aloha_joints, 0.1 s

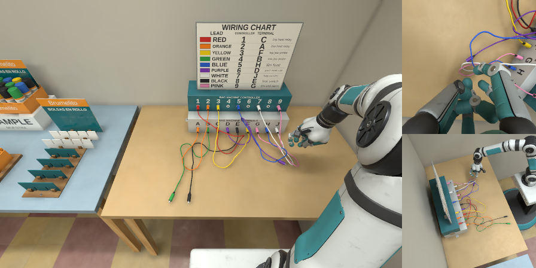R joints 30 12 108 13 57 -6, 518 -209 996, 15 13 -98, 85 -52 6, 27, tips 0 24 106, 26 -9 147, 16 23 147, 5 -11 125, 23 9 79. Torso joints 608. Base. Head 0 45. Camera 23 186 1557, 71 0 -71, 0 -100 0
[0.524, 0.216, 1.878, 0.227, 0.990, -0.100, 0.17, 0.000, 0.024, 0.106, 0.026, -0.009, 0.147, 0.016, 0.023, 0.147, 0.005, -0.011, 0.125, 0.023, 0.009, 0.079, 0.608, 0.000, 0.000, 0.000, 0.001, 0.785]

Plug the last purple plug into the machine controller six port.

[0.516, 0.260, 1.822, 0.230, 1.064, -0.403, 0.22, 0.000, 0.028, 0.100, 0.027, -0.010, 0.147, 0.017, 0.023, 0.147, 0.012, -0.017, 0.113, 0.021, 0.007, 0.092, 0.608, 0.000, 0.000, 0.000, 0.001, 0.785]
